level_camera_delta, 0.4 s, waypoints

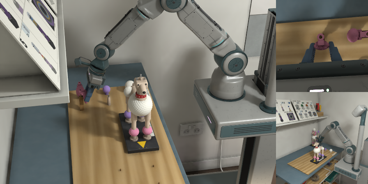R -216 957 1510, -37 93 -7, -19 0 98, 34. Camera 1037, 0 53 85, 100 0 0

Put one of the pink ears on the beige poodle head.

R527425467518448490466
